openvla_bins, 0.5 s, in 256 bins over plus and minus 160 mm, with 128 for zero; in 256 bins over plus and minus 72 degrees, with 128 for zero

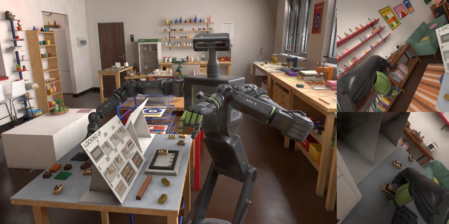R -410 252 1495, 3 97 22, -1 22 -97, 24, tips 15 20 124, 15 74 125, 6 43 74, -10 40 66, -22 39 59. L 70 77 982, -35 93 -8, 67 31 67, 37, tips 15 -11 124, 15 -82 126, 6 -43 74, -10 -40 66, -21 -39 59. Base. Camera 657, -2 -96 -26

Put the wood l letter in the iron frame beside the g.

128 133 129 128 128 128 36 128 136 128 128 121 128 128 128 128 128 128 128 128 128 128 128 128 128 128 128 128 96 128 128 128 128 128 128 128 128 128 128 128 128 128 128 128 128 128 128
